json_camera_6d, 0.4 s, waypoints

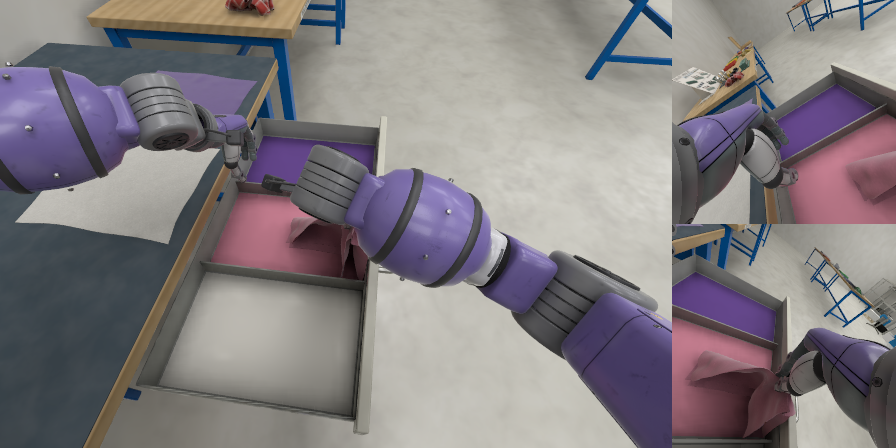R 24 -9 549, 0 59 81, 44 -73 53, 0, tips 15 39 125, 22 50 126, 4 50 125, -13 47 122. L -172 -112 581, 6 54 84, -11 84 -54, 40, tips 15 -19 124, 21 -74 125, 4 -75 125, -12 -75 122. Base. Head 6 54. Camera 1278, 0 -58 -81
{"right": {"position": [0.024, -0.009, 0.549], "rotation": [-0.900, -0.355, 0.254, 0.436, -0.729, 0.528], "gripper": 0.000, "thumb": [0.015, 0.039, 0.125], "index": [0.022, 0.050, 0.126], "middle": [0.004, 0.050, 0.125], "ring": [-0.013, 0.047, 0.122]}, "left": {"position": [-0.172, -0.112, 0.581], "rotation": [0.992, 0.060, -0.109, -0.109, 0.838, -0.535], "gripper": 0.040, "thumb": [0.015, -0.019, 0.124], "index": [0.021, -0.074, 0.125], "middle": [0.004, -0.075, 0.125], "ring": [-0.012, -0.075, 0.122]}, "base": [0.000, 0.000, 0.000], "head": [0.101, 0.949]}

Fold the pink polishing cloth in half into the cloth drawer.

{"right": {"position": [0.024, -0.009, 0.549], "rotation": [-0.900, -0.355, 0.254, 0.437, -0.729, 0.527], "gripper": 0.000, "thumb": [0.018, 0.071, 0.111], "index": [0.019, 0.031, 0.116], "middle": [0.005, 0.042, 0.121], "ring": [-0.013, 0.047, 0.122]}, "left": {"position": [-0.154, -0.075, 0.581], "rotation": [0.984, -0.024, -0.178, -0.061, 0.887, -0.458], "gripper": 0.040, "thumb": [0.015, -0.019, 0.124], "index": [0.021, -0.074, 0.125], "middle": [0.004, -0.074, 0.125], "ring": [-0.012, -0.075, 0.122]}, "base": [0.000, 0.000, 0.000], "head": [0.100, 0.949]}
